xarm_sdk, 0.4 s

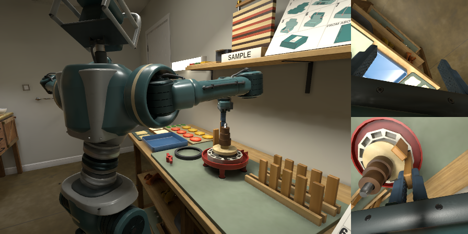R 550 -226 230, 0 0 -100, 87 49 0, 11. L 302 359 353, 0 0 -100, 0 100 0, 110. Base. Camera -351 -561 461, 80 56 -20, 57 -82 -2
right.set_servo_cartesian([550.2, -225.6, 229.6, 180.0, -0.2, 119.3])
right.set_gripper_position(85)
left.set_servo_cartesian([302.0, 358.6, 353.5, -179.9, 0.1, -179.9])
left.set_gripper_position(850)
base.move(0.0, 0.0, 0.0)

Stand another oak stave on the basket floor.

right.set_servo_cartesian([549.9, -225.6, 220.4, 179.9, -0.3, 119.1])
right.set_gripper_position(0)
left.set_servo_cartesian([301.8, 358.7, 353.3, -179.9, 0.0, -179.9])
base.move(0.0, 0.1, 0.0)
